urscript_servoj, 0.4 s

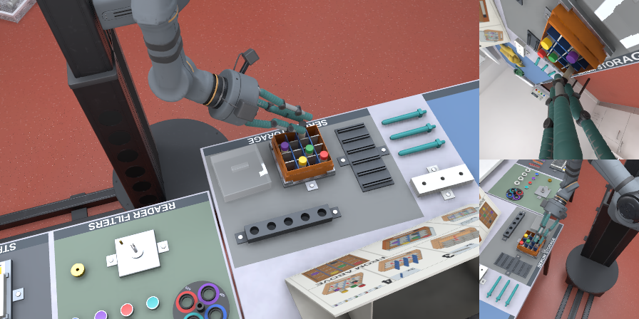R joints 11 105 65 115 -89 -64 107, 317 -350 98, 81 -14 -57, -57 9 -82, 21. Torso joints 776. Camera 88 -939 924, 8 54 -84, 97 -24 -6
servoj([0.1986, 1.8246, 1.1414, 2.0057, -1.5475, -1.1214, 1.8613])
rq_move(214)
set_torso([0.776])

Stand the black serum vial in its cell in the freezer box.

servoj([0.2012, 1.8218, 1.1774, 1.9864, -1.5372, -1.1149, 1.8390])
rq_move(220)
